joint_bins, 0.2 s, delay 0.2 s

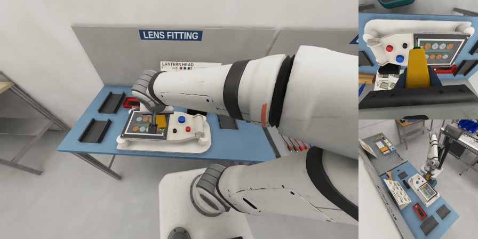R joints -43 -19 133 -24 50 60, 344 170 257, 43 -3 -90, 8 100 1, 42. Torso joints 479. Base. Head -8 51. Camera -1 140 640, 62 -9 -78, -14 -99 0

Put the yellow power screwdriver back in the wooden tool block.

130 126 122 132 134 120 73 128 128 128 128 128 128
